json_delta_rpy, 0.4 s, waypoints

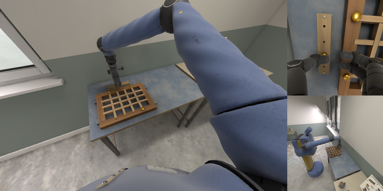R 829 176 66, -1 0 -100, -95 -32 0, 26, tips 0 -25 158, 15 23 160, -15 23 160. Base. Head -5 47. Camera 137 -8 644, 67 -6 -74, -8 -100 0

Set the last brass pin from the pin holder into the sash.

{"arm": {"position": {"x": 33.3, "y": 25.1, "z": -12.1}, "rotation": {"roll": 0.1, "pitch": -0.8, "yaw": 0.0}, "thumb": {"thumb_x": 0.0, "thumb_y": 0.1, "thumb_z": 0.5}, "index": {"index_x": 0.0, "index_y": -0.6, "index_z": 0.1}, "middle": {"middle_x": 0.0, "middle_y": 0.1, "middle_z": -0.1}}}
